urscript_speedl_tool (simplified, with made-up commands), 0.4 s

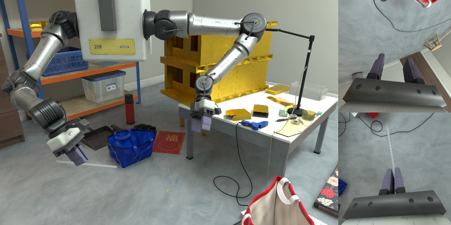R -277 431 674, 50 86 -8, -16 0 -99, 5. L 120 429 889, -11 79 -60, 52 -47 -71, 47. Base. Camera 936, 0 38 93, 100 1 0

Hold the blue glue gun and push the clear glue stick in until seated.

right: speedl(in_tool([0.050, -0.044, 0.031, 0.20, 0.00, -0.36]), a=5)
right: rq_move(255)
left: speedl(in_tool([0.163, 0.028, -0.078, -0.11, 0.30, 1.58]), a=5)
left: rq_move(127)
set_base([0.000, 0.000, 0.000])
